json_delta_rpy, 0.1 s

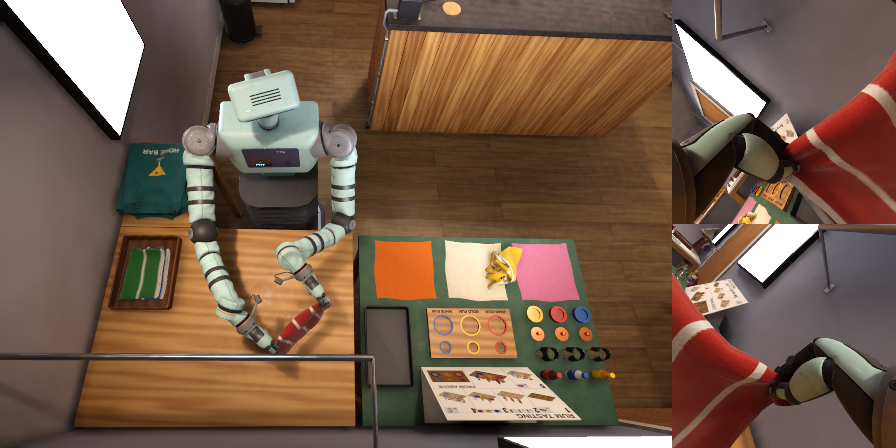R 709 9 269, 39 36 -85, 63 57 53, 0, tips 13 30 105, 20 39 105, 5 39 105. L 567 166 267, 39 36 -85, -63 -56 -53, 0, tips 14 -28 104, 18 -40 105, 6 -38 106. Base. Camera 770 144 1495, -37 6 -93, 4 100 4

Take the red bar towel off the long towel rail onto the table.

{"right": {"position": {"x": 3.6, "y": 3.1, "z": -3.1}}, "left": {"position": {"x": 2.9, "y": 2.9, "z": -2.9}}}
